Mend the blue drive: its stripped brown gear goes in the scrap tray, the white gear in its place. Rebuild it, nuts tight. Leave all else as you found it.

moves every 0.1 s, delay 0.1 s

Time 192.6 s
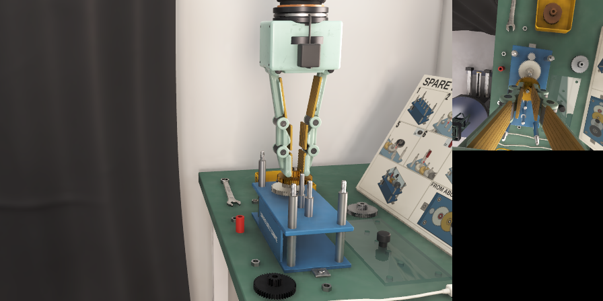C514 R533558454500600500598500518018e483394382

R500504500
R500505500
R500505500
R500505500
R500505500
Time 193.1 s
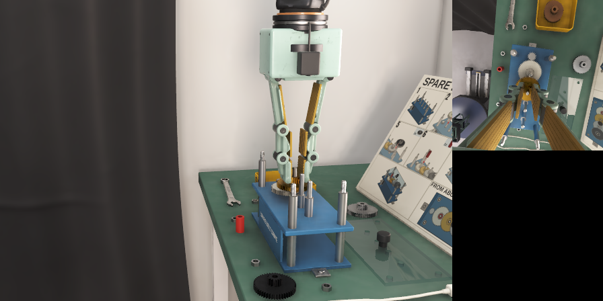C514 R533561454500600500598500518018e484396383

R500505500
R500505500
R500504500
R500503500500500500511
hold
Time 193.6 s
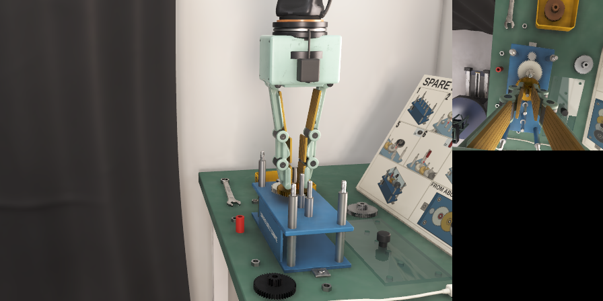C514 R533563454500600500598500518018e484397384

hold
hold
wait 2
R500492500
R500482500
R500468500
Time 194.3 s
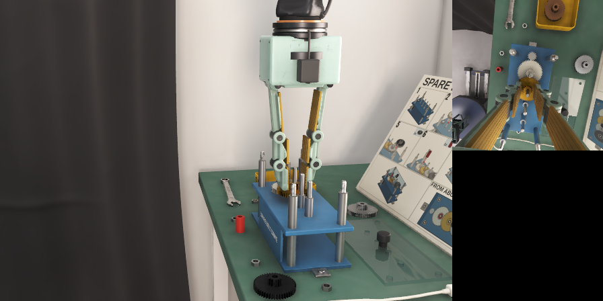C514 R533561454500600500598500518029e484395382

R501462500
R506464504
R513475509
R525489518
R536499524
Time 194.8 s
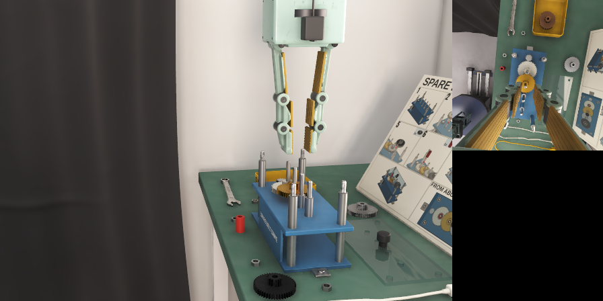C514 R536545456500600500598500518029e483391379

R546513530
R550525533
R548536533
R545542531
R541547527
